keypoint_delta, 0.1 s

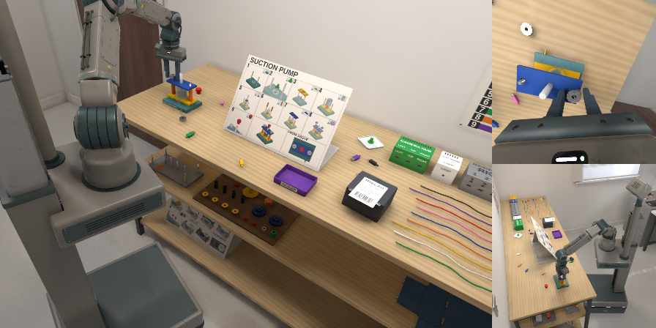R -265 631 1379, -1 100 -1, -96 -1 28, 35. Base. Camera 751, 4 62 79, 100 -7 0

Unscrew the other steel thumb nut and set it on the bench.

R500499500466501510533501490 B500500500
